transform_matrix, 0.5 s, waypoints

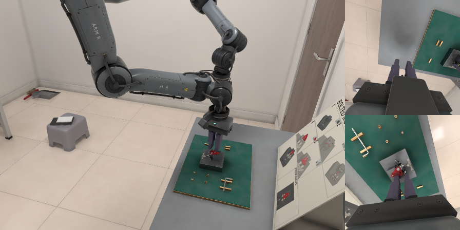R 372 -9 70, 0 0 -100, -95 31 0, 14. L 362 202 122, 0 0 -100, 0 -100 0, 20. Base. Camera 380 -804 629, -18 85 -49, 97 22 3
right matrix: -0.312 -0.950 -0.001 0.372 -0.950 0.312 0.002 -0.009 -0.001 0.002 -1.000 0.070; gripper: 0.014
left matrix: 1.000 0.000 0.003 0.362 0.000 -1.000 0.000 0.202 0.003 0.000 -1.000 0.122; gripper: 0.020
base: 0.000 0.000 0.000

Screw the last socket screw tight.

right matrix: 0.230 -0.973 -0.001 0.367 -0.973 -0.230 0.001 -0.009 -0.001 0.001 -1.000 0.070; gripper: 0.012
left matrix: 1.000 0.000 0.002 0.362 0.000 -1.000 0.000 0.202 0.002 0.000 -1.000 0.122
